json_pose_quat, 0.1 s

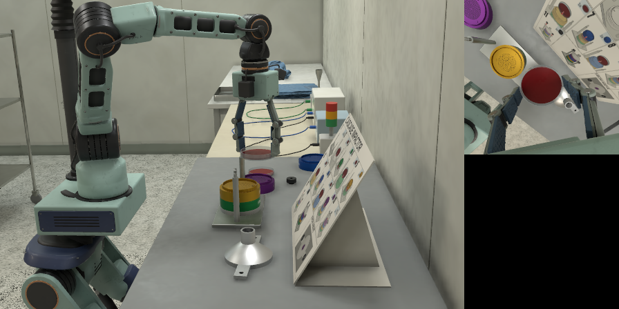R 445 -51 1073, 1 -1 -100, 88 -48 2, 86. Base. Camera 532 -1381 1442, -11 95 -28, 99 10 -4
{"arm": {"position": [0.445, -0.051, 1.073], "rotation": [0.008, 0.860, 0.511, 0.001], "gripper": 0.086}, "base": [0.000, 0.000, 0.000]}

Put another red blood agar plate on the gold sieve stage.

{"arm": {"position": [0.429, -0.003, 1.064], "rotation": [0.005, 0.859, 0.511, 0.003], "gripper": 0.080}}
